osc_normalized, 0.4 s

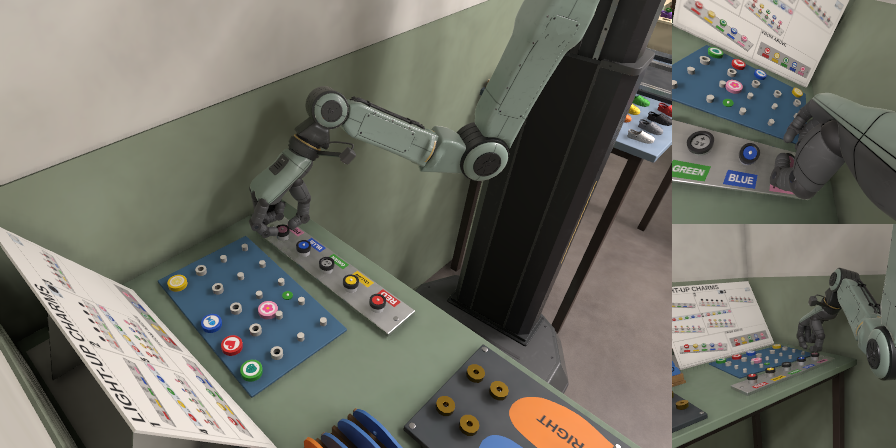R 520 -286 860, 5 11 -99, 93 -36 1, 10, tips 22 35 128, 23 77 130, 8 52 86, -13 49 76. Camera 1038 282 1535, -58 -48 -65, -65 76 1

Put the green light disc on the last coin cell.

[0.318, 0.372, 0.012, -0.009, -0.030, -0.294, 0.88, -0.001, 0.018, 0.002, 0.001, -0.012, -0.001, -0.006, 0.000, -0.012, 0.000, 0.000, -0.012]
